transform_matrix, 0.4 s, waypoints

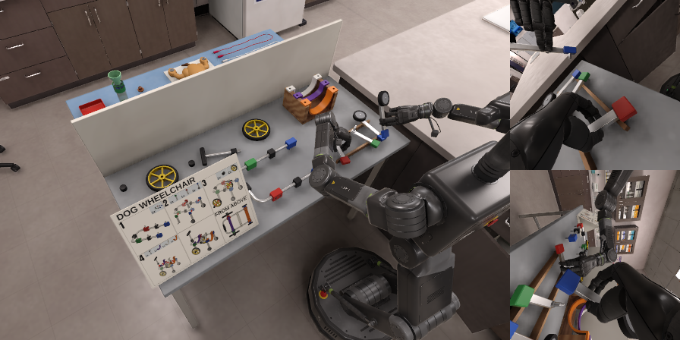R 465 -213 177, 72 30 -63, -16 95 27, 14, tips 15 31 124, 24 61 126, 7 61 125, -10 43 56, -22 42 51. L 500 -33 40, 0 0 -100, 18 98 0, 15, tips 15 -33 124, 24 -63 125, 6 -63 125, -10 -40 58, -21 -41 53. Base. Camera -160 791 1179, 51 -30 -81, -46 -89 3
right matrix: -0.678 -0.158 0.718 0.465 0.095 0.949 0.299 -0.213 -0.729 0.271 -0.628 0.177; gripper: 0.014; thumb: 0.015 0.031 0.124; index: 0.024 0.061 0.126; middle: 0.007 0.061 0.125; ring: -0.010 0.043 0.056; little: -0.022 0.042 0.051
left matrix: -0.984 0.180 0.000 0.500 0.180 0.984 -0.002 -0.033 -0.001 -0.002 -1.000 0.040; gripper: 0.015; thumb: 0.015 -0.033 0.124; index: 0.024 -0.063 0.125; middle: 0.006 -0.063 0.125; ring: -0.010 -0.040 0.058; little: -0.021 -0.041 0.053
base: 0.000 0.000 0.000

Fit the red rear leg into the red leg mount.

right matrix: -0.621 -0.179 0.763 0.453 0.107 0.945 0.309 -0.174 -0.777 0.273 -0.568 0.171; gripper: 0.000; thumb: 0.018 0.060 0.112; index: 0.021 0.045 0.119; middle: 0.005 0.046 0.118; ring: -0.011 0.042 0.056; little: -0.021 0.041 0.052
left matrix: -0.984 0.149 0.098 0.496 0.148 0.989 -0.015 -0.025 -0.099 0.000 -0.995 0.093; gripper: 0.000; thumb: 0.018 -0.061 0.112; index: 0.022 -0.049 0.120; middle: 0.005 -0.050 0.119; ring: -0.011 -0.041 0.056; little: -0.021 -0.042 0.051
